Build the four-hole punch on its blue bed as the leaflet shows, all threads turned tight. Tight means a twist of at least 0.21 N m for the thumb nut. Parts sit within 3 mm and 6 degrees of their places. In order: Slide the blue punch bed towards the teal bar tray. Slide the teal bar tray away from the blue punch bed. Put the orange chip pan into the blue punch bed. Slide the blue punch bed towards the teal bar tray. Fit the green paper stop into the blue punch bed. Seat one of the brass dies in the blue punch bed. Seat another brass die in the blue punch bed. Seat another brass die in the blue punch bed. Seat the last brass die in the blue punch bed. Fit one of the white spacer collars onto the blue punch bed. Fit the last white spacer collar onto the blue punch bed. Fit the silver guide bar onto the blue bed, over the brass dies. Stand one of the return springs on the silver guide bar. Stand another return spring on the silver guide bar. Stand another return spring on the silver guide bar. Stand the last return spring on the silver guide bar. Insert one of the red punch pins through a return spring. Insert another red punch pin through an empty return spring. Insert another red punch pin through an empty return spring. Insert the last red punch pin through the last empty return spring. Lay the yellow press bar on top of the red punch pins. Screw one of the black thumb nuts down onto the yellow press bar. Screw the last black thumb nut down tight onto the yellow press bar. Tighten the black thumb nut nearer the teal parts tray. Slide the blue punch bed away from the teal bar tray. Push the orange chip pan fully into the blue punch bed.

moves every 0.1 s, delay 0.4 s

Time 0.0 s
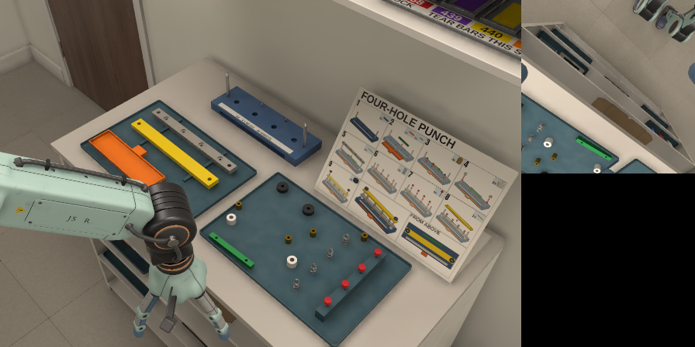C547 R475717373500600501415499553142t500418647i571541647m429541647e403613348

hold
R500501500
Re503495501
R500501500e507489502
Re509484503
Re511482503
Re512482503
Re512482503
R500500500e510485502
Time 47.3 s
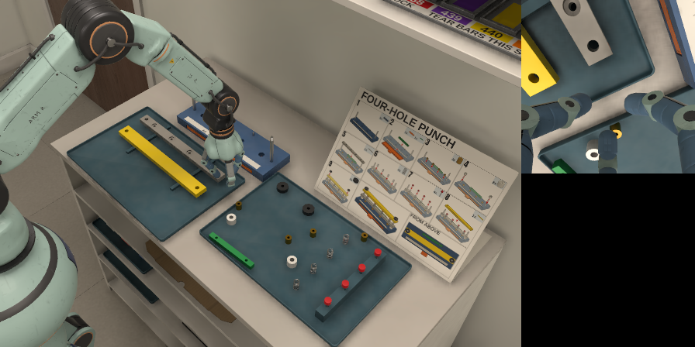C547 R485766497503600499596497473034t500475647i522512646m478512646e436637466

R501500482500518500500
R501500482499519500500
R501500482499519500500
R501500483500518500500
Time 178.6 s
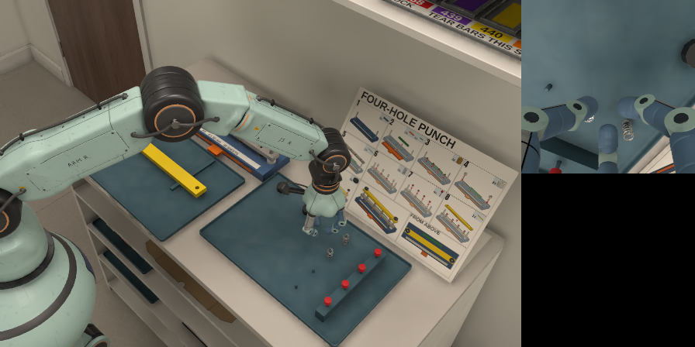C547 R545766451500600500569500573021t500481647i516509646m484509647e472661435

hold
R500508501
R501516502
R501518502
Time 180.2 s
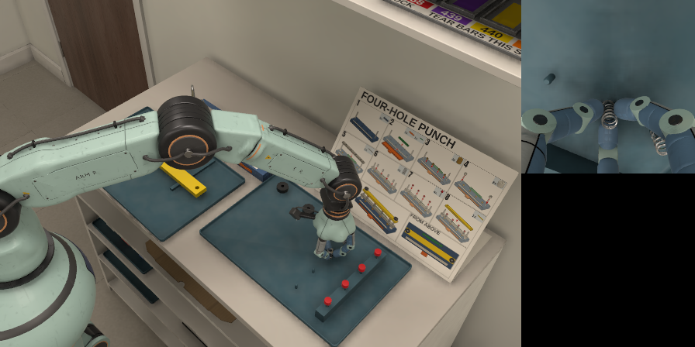C547 R549777448500600500568500573011t500487647i512507647m489507647e475670434

Rt500508496
Rm511495494
hold
hold
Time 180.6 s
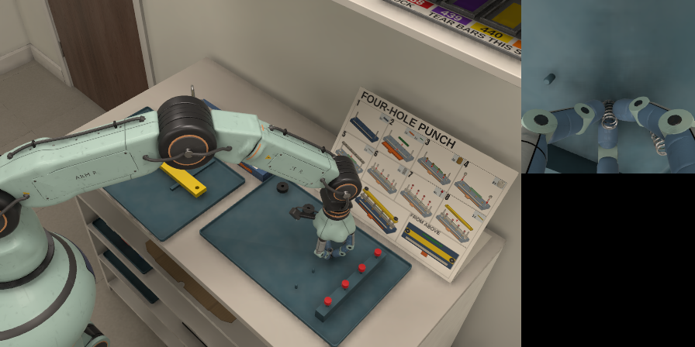C547 R549777448500600500568500573009t500488646i511507646m490506646e475670434

R499489501
R498479503
R493476512
R486478524500499500500
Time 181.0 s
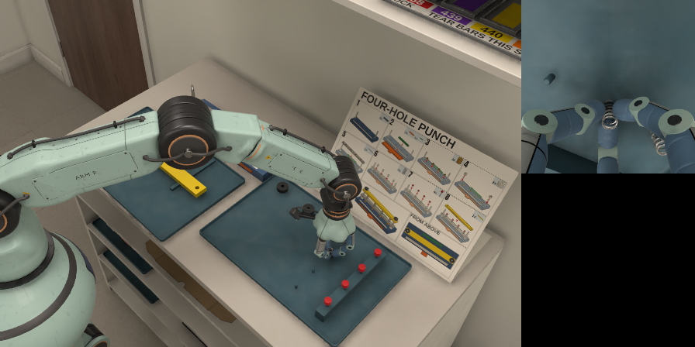C547 R549777448500600500568500573008t500488646i511507646m490506646e475670434

R480482534500498500500
R477485540500498501500
R477486542500497501500
R478486543500497500500
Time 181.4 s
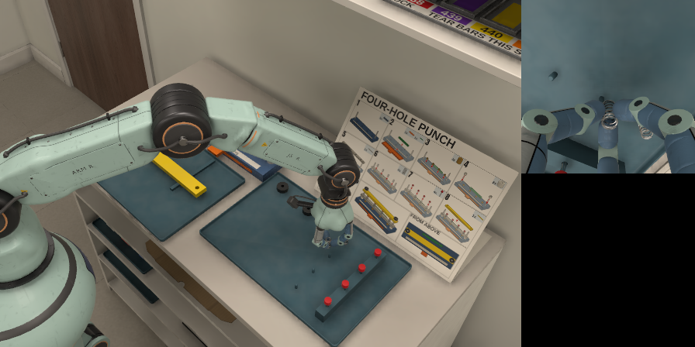C547 R545768453500600500568499573008t500488646i511507646m490506646e472661437

R477485544500498500500
R477485543500498501500
R478485542500497501500
R478485543500497500500
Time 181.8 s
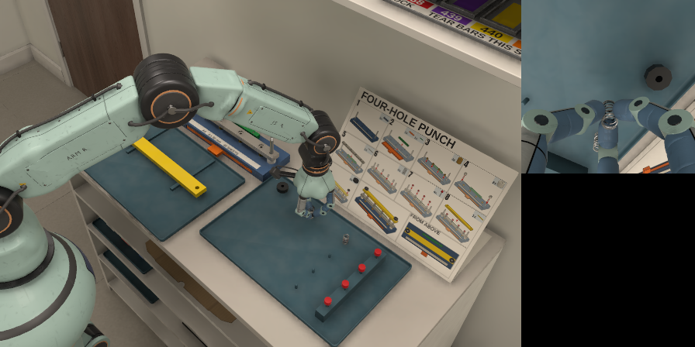C547 R536762469500600500565500576008t500488646i511507646m490506646e467655444

R477486542500498500500
R477486543501498500500
R477487543501498500500
R477489544500497501500
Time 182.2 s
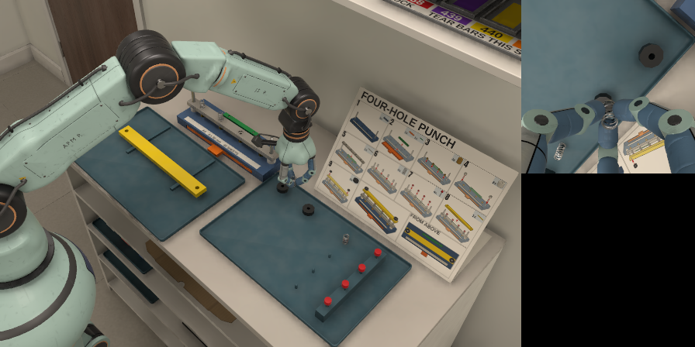C547 R526755488500600500562500578008t500488646i511507646m490506646e460649453

R478494545500497501500
R479499546500497500500
R485508539500497500500
R490516531501497500500
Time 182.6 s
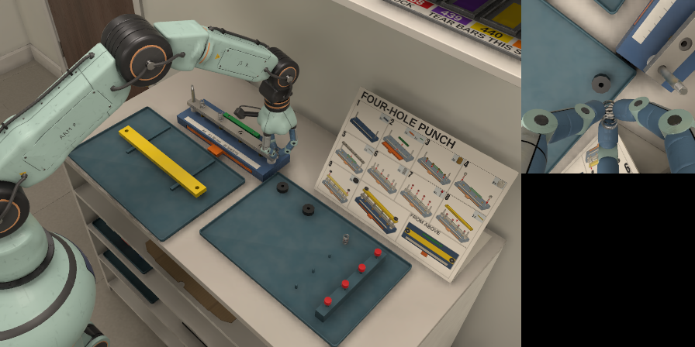C547 R514749509500600500559500581008t500488646i511507646m490506646e452646464

R495521518
R499520507
R501512501
hold
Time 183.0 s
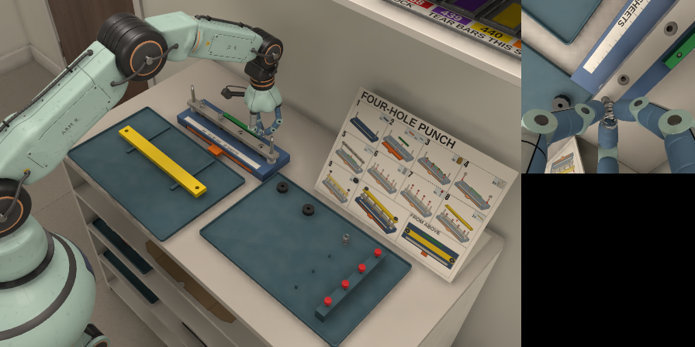C547 R507751525500600499556501583008t500488646i511507646m490506646e449651472

R500500500
hold
R500502500
R500509499501500500500
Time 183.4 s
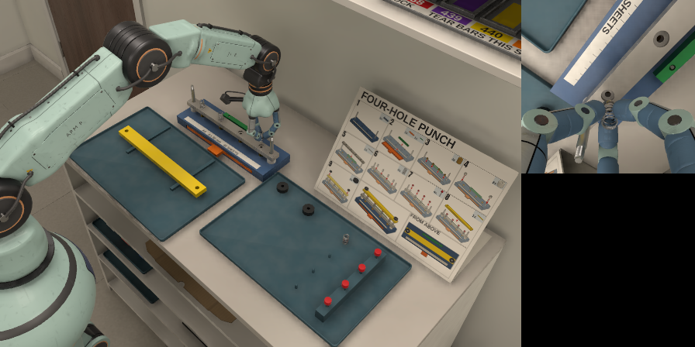C547 R507757529500600500555500583008t500488646i511507646m490506646e449657475

R500516498502500500500
R500513499
hold
hold
hold
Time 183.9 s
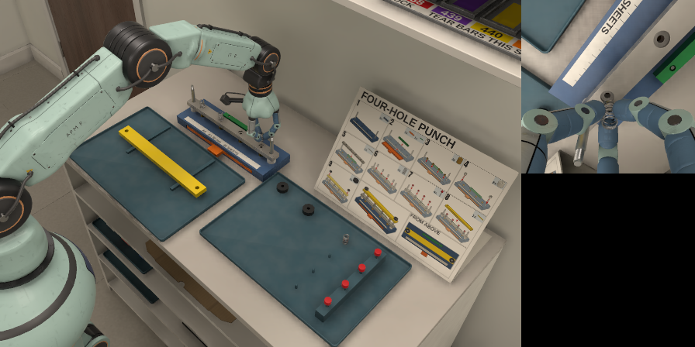C547 R507759529500600501555499583008t500488646i511507646m490506646e450658475

hold
R501500499
hold
hold
hold
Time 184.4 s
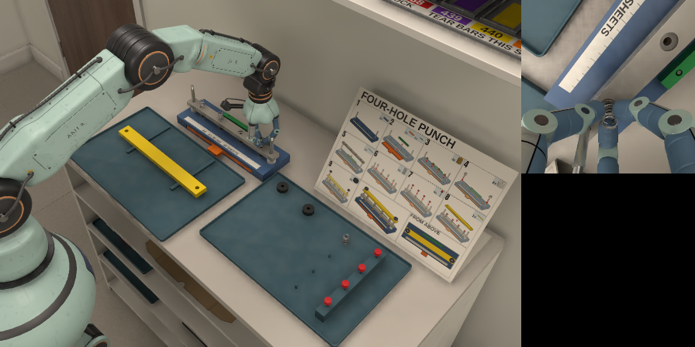C547 R507762528500600502555498583008t500488646i511507646m490506646e450659475

hold
R499500501
hold
R500500500
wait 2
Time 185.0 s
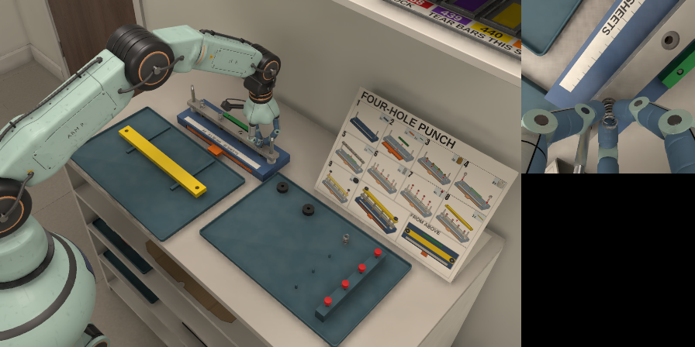C547 R507762528500600502555498583008t500488646i511507646m490506646e450659475

hold
R500502500
R500505500i489494494m511496494
R500505500
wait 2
Rt500506498i492495496m508497496
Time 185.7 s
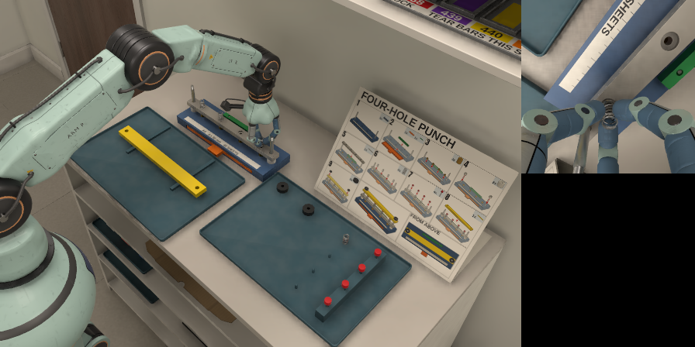C547 R507763528500600502555498583008t500488646i511507646m490506646e450659475

Rt500502499i497498499m503499499
Rt500499500i501501500m499500500
Rt500497500i503502500m497501500
Rt500495500i504502500m496502500
hold
Ri501501500m497502500
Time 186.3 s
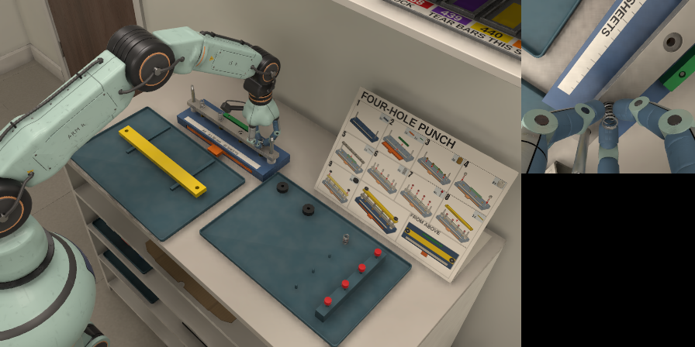C547 R507764528500600502555498583010t500487647i512507646m489507647e450660475

Rt500499500
Rt500499500
hold
Ri501500500
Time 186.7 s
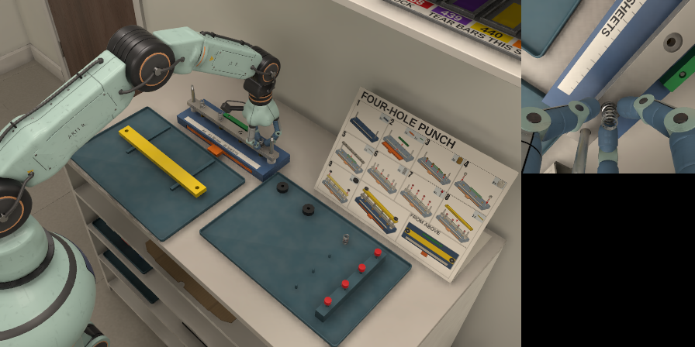C547 R507764528500600502555498583019t500483647i516509646m485508647e451660475

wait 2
R500490500
R502479500
R508470497500501500500
R515467493500502500500
R520471483500502500500
R522481473499503500500
